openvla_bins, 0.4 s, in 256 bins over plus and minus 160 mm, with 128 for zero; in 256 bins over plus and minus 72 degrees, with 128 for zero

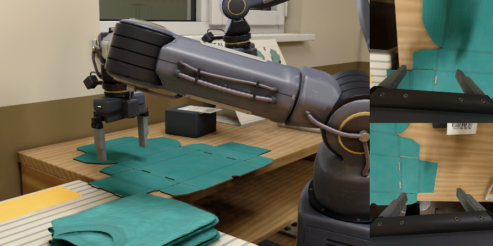R 147 -77 1252, 12 95 29, 50 -31 81, 110. L -137 56 1083, 4 97 25, 67 -21 71, 110. Base. Camera 326, 1 -98 -20

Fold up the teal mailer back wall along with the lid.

88 168 129 127 128 130 255 128 128 128 128 128 128 255 128 128 128
